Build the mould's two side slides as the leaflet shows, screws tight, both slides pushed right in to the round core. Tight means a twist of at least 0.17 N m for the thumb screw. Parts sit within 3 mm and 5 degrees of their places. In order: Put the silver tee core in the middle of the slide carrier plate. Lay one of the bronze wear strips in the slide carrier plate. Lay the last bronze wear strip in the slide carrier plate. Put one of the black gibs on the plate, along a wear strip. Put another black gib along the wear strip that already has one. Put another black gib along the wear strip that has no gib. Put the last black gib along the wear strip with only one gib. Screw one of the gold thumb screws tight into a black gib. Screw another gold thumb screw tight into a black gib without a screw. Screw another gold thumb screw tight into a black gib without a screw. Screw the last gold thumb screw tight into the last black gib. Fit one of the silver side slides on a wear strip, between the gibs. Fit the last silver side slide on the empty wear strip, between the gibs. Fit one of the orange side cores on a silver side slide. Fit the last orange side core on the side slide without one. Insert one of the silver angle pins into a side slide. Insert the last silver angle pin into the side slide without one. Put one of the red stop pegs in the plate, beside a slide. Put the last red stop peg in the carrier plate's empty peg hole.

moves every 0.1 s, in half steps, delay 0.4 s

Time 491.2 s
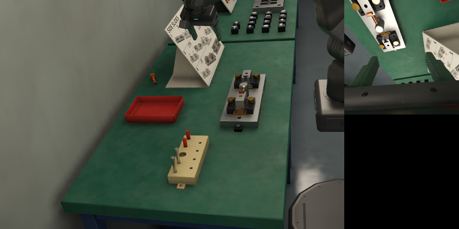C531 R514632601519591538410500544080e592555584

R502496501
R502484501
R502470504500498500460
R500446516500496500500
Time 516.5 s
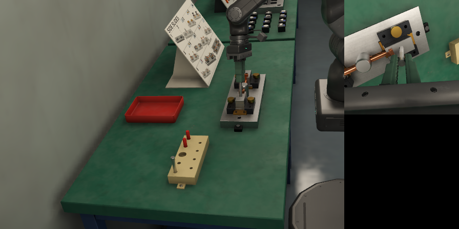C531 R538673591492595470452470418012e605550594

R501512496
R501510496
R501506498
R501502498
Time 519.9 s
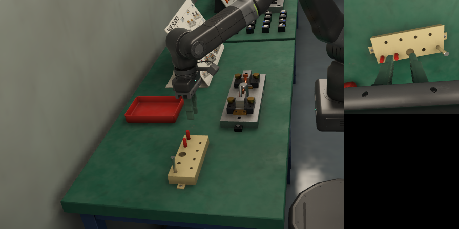C531 R493666528500600493468493405027e575569562

R476546463502496501500
R490536487
R498524496
R502510501
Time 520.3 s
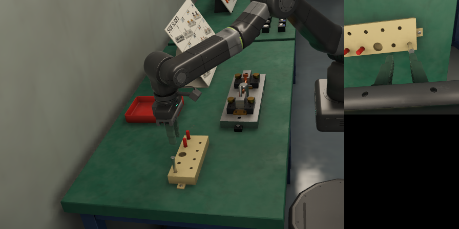C531 R479673508501600499474500403027e562588546

hold
hold
hold
hold
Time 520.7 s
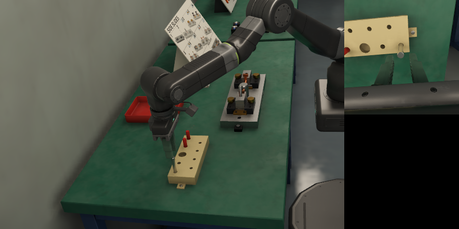C531 R476680505500600500475500403027e558596542

hold
R503496502
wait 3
R503508502
R503518502502500501500
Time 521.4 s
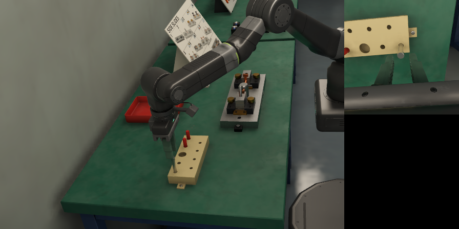C531 R476680505500600500475500403027e558596542

R503524502
R503522502
R503516502
R502510501
hold
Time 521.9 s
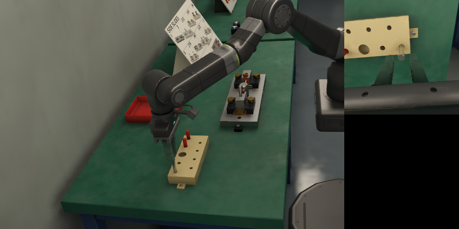C531 R477683505500600500475500403027e558597542

hold
R503498502500500500473
hold
hold
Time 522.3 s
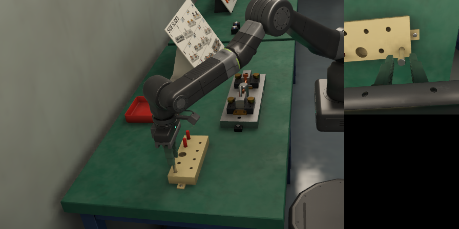C531 R477686505500600500475500403027e557598541

hold
hold
hold
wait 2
R502486501
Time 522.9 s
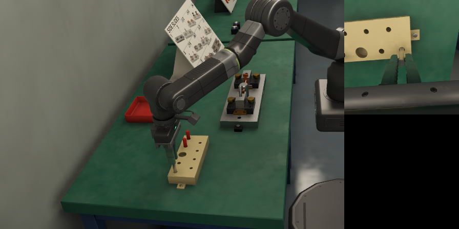C531 R477687505500600501475500403012e557598541

R502476501
R502468501
R504466501
R504464501
R505462507
R514456524501498498500
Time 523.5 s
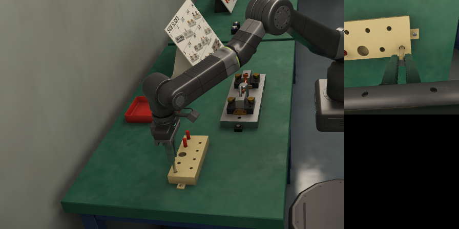C531 R477684505500600501475500403012e558597541

R527448544502498497500
R543446572504496498500
R557454596507494498500
R564462609508492496500
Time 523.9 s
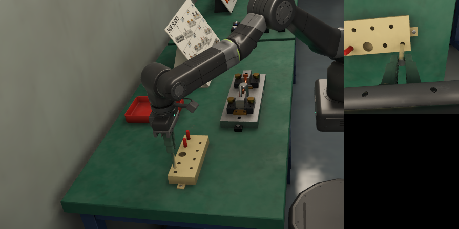C531 R477676506500600501475501403012e559595542

R566470610509492495500
R566474613509494495500
R566478613508494496500
R568482614508492496500
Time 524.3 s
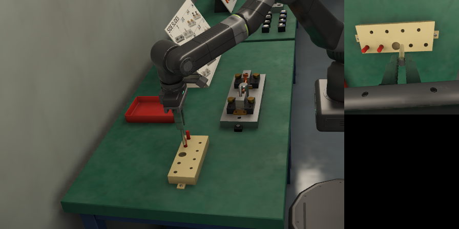C531 R487666523502600504479504402012e567580551

R566484613509492495500
R566484613511494496500
R566486613510494497500
R567488616510492497500
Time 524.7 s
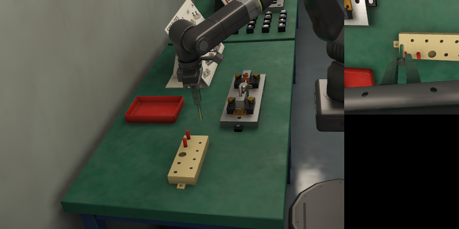C531 R502661547504599510485510402012e579566564

R567490616508492496500
R567492616510494497500
R565494615510494497500
R565498615511492496500
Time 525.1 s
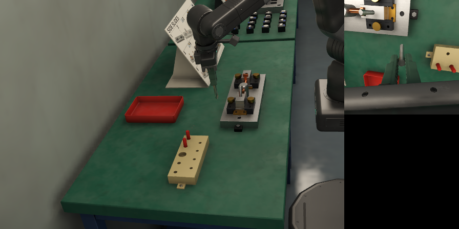C531 R516658571506598516490517402012e591556575

R563504613510492497500
R562512612510494497500
R558520607510494497500
R543530585
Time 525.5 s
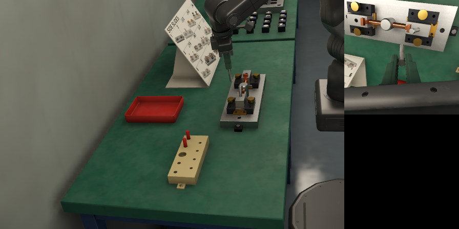C531 R531657596507597523496523403012e603551585

R528536558504498498500
R515532532
R506524515
hold
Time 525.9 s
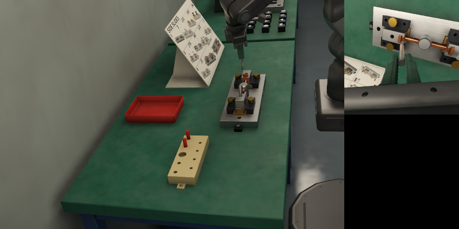C531 R544661619507596529501529404012e611548592

R499502502
hold
hold
hold
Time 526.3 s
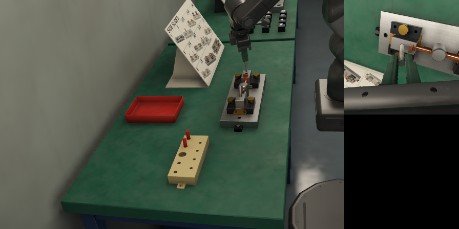C531 R547667625508595530502530405012e608549593

hold
R501500498
hold
R501500498
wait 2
R500502500
R499506502502498501500
R500506503
R503506502500500500500
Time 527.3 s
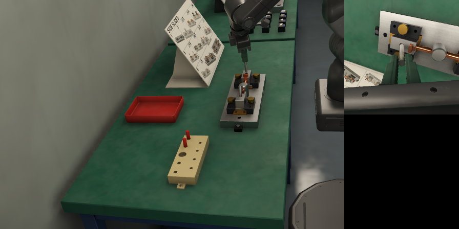C531 R547667625508595530502530405012e608549593

R503506502
R502506501
R502506501
R502506501
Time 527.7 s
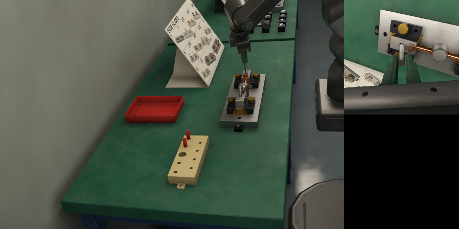C531 R547668625507595531503531405012e607549593

hold
R502500501
R502500501
hold
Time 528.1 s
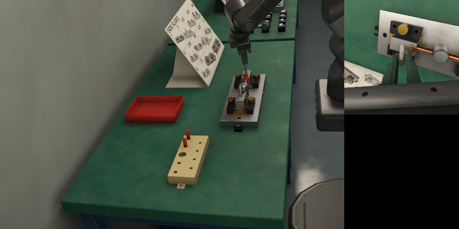C531 R547670626508595531502530405012e606550593

hold
R502506501
R502512504
R502514504
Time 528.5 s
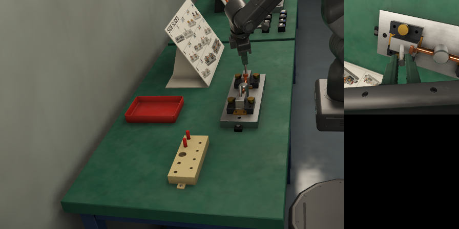C531 R547670626508595530502530405012e605550593

R503516505
R502518507
R502516507
R502514504
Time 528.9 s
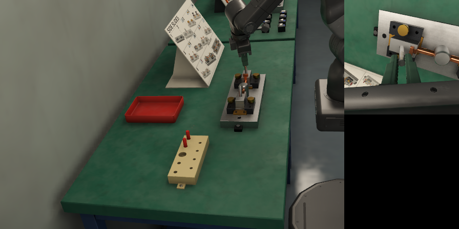C531 R547672627508595530502530405012e604550594

R502514504
R502514504
R503510502
R503506502
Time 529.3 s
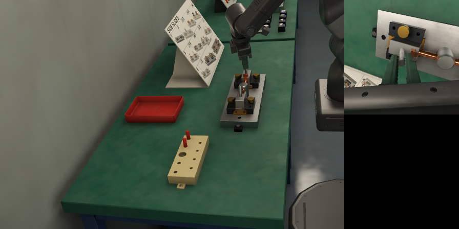C531 R547676628508595530502530405012e601551594

hold
hold
R500500500
hold
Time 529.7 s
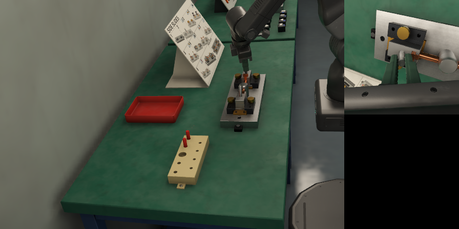C531 R547679629508595530502530405012e598552594

hold
R503498500500500500514
R503498500500500500512
hold
R500500500
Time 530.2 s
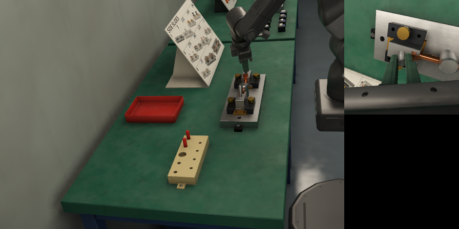C531 R547679629508595530502530405012e598552595

hold
hold
R503498500
R501488496
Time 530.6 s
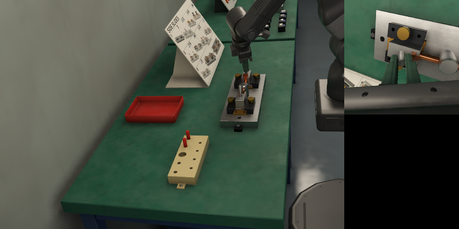C531 R548679629508595530502530405018e598552595

R499476492
R495464483
R490456474499502502503
R473456451496504502500
R454462426493506502500
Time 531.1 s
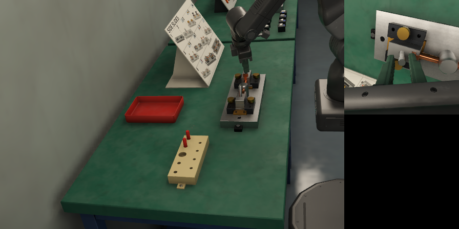C531 R547678629508595530502530405024e599552594

R438474408490508503500
R429488399489508501503
R425498395488510503500
R423502397488510503500
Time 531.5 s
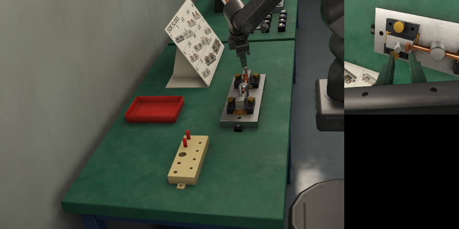C531 R544670622507595529501529404024e604550592

R423506397486510504500
R423512397488510506500
R423514397488510506500
R423518397488510506500
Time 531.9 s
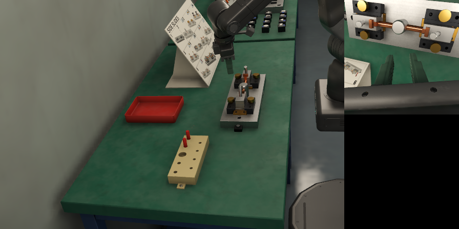C531 R529666601507597522494522403027e597552586

R425522398488510506500
R425528401488510506500
R429538406488510506500
R436546417488510506500
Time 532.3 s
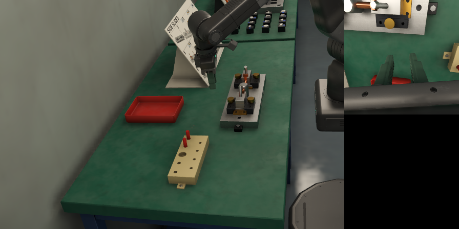C531 R512668578505599513486514402027e585559578

R453552440491506505500
R473552466495504503500
R490540487
R498526499
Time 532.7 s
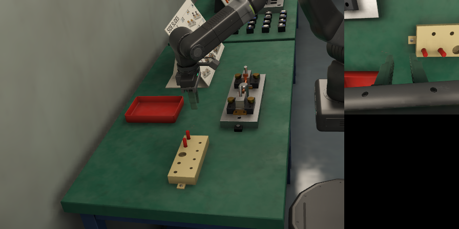C531 R495674557502600505479505402027e572568569

R502512501
hold
hold
hold
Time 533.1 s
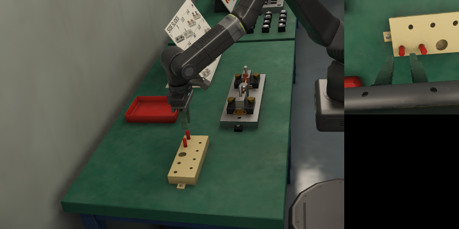C531 R488685548501600501475501403027e564577563

hold
hold
R502498504
hold
R503498502
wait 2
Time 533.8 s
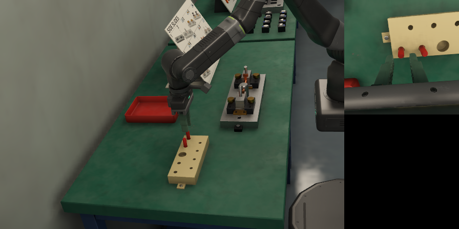C531 R488686548500600501475501403027e564577563

R503508502
R503518502
R502524501
R502522501499500502500
R502516501
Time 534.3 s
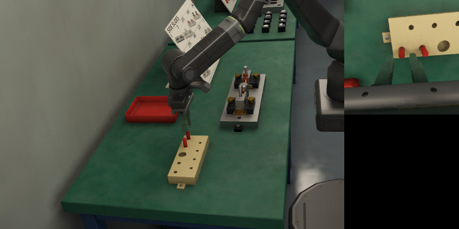C531 R488687548500600501475501403027e564577563

R502510501
R502504501
hold
R503498502500500500473
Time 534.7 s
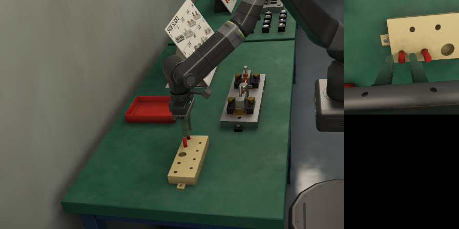C531 R488692548500600500475500403027e562579563

hold
hold
hold
hold
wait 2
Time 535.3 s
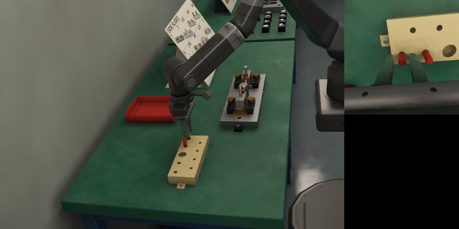C531 R488693548500600500475500403027e561580562

hold
R502488501
R502478501
R502472501
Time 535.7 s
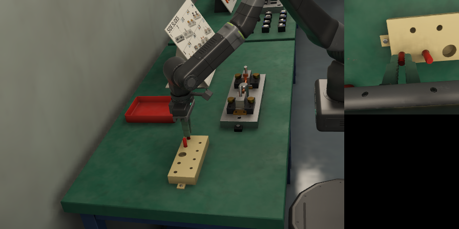C531 R488693548500600500475500403011e561580562

R503468502
R509462505
R520456510
R543456523
R567460535
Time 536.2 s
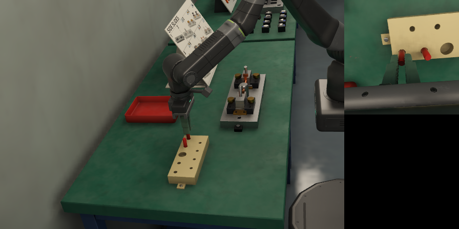C531 R488689548500600500475500403011e563578563

R590472548
R602484555
R608494557
R606502556
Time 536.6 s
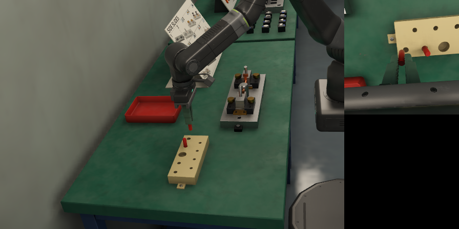C531 R492681550500600500475500403011e569572566

R599514552
R587526545
R559536531
R534538519
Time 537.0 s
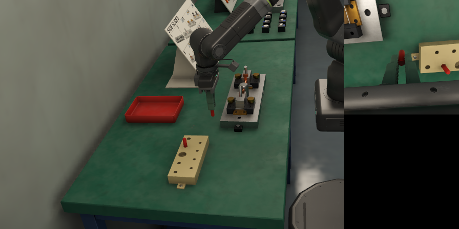C531 R513677561499600500475500403011e584560573

R514532508
R505522504
R502512501
hold
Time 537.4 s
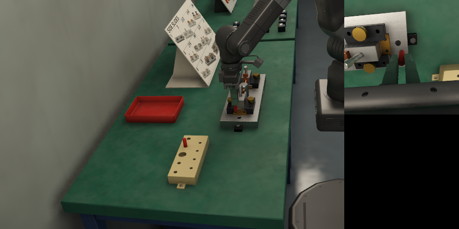C531 R531683570499600500475500403011e593555577

hold
hold
R501502498
R501506498
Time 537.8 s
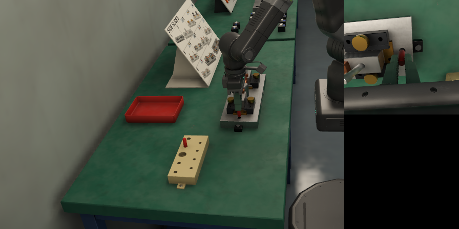C531 R533688571500600500475500403011e590557576

R502506501
R502506501
R502506501
R502506501
R502504501
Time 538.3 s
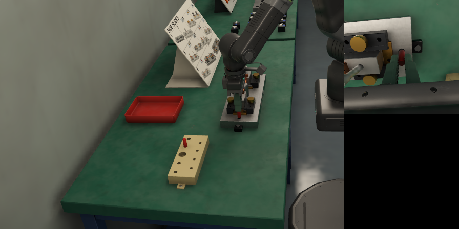C531 R533689571500600500475500403011e589557576

R502502501
hold
hold
R502504501
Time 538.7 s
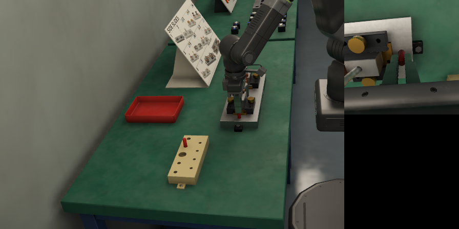C531 R533690571500600500475500403011e588558575

R502510501
R502510501
R500508500
hold
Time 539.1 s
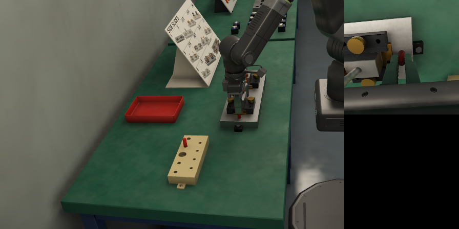C531 R533691571500600500475500403011e588558575

hold
hold
hold
R502500501500500500514
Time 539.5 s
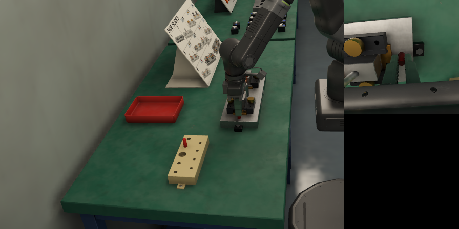C531 R533693571500600500475500403011e586559575

R502500501500500500512
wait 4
R502494501
R502482501
R500470500
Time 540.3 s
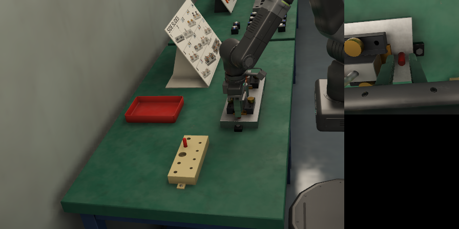C531 R533693571500600500475500403025e586559575

R498460499
R487454490500500500503
R470448477
R445452460
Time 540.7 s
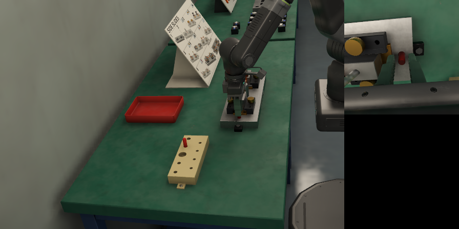C531 R533692571500600500475500403023e587558575

R424462445
R411474435
R406482431
R405490430
